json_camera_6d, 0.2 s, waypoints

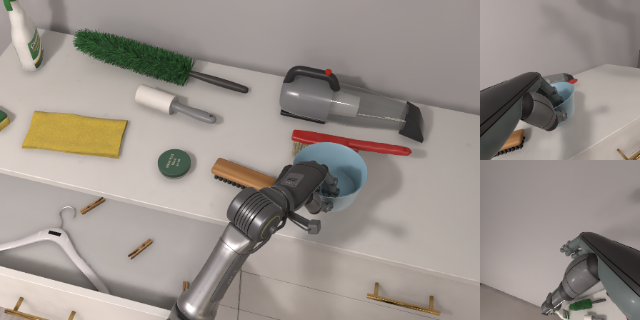R 362 -342 696, -91 -36 20, 41 -68 61, 114, tips 18 -13 147, 25 124 148, 5 125 149, -15 125 145, -33 123 122. L 185 85 1138, 49 42 77, -35 90 -27, 0, tips 19 -48 147, 25 -66 148, 8 -60 148, -15 -59 144, -31 -71 130. Camera 1062, 3 -61 -79
{"right": {"position": [0.362, -0.342, 0.696], "rotation": [0.083, -0.636, -0.768, 0.407, -0.681, 0.608], "gripper": 0.114, "thumb": [0.018, -0.013, 0.147], "index": [0.025, 0.124, 0.148], "middle": [0.005, 0.125, 0.149], "ring": [-0.015, 0.125, 0.145], "little": [-0.033, 0.123, 0.122]}, "left": {"position": [0.185, 0.085, 1.138], "rotation": [0.802, 0.136, -0.581, -0.347, 0.899, -0.267], "gripper": 0.000, "thumb": [0.019, -0.048, 0.147], "index": [0.025, -0.066, 0.148], "middle": [0.008, -0.060, 0.148], "ring": [-0.015, -0.059, 0.144], "little": [-0.031, -0.071, 0.130]}}

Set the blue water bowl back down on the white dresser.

{"right": {"position": [0.362, -0.342, 0.696], "rotation": [0.084, -0.635, -0.768, 0.407, -0.682, 0.608], "gripper": 0.114, "thumb": [0.018, -0.013, 0.147], "index": [0.025, 0.124, 0.148], "middle": [0.005, 0.125, 0.149], "ring": [-0.015, 0.125, 0.145], "little": [-0.033, 0.123, 0.122]}, "left": {"position": [0.217, 0.105, 1.168], "rotation": [0.846, 0.121, -0.519, -0.318, 0.896, -0.310], "gripper": 0.000, "thumb": [0.013, -0.075, 0.133], "index": [0.024, -0.051, 0.141], "middle": [0.007, -0.046, 0.139], "ring": [-0.014, -0.056, 0.143], "little": [-0.031, -0.071, 0.130]}}
